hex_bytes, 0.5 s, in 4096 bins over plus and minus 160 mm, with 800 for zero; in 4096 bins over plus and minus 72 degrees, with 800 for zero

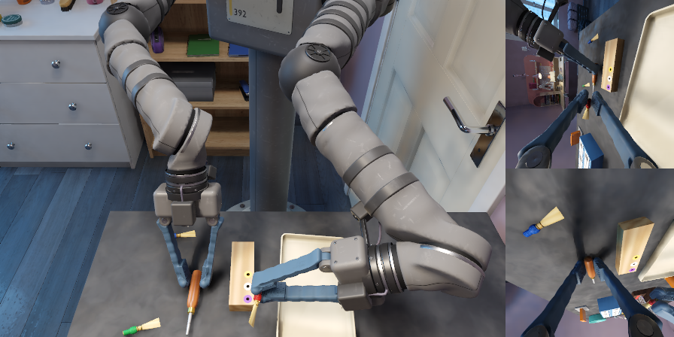R -98 588 340, 3 89 -45, 100 -6 -5, 17. L 15 523 285, -88 45 10, 44 89 -11, 7. Camera 609, 0 70 71, 100 0 0

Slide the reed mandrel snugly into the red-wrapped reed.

7C98267737F57FA80DFFA800800800800800800F3F
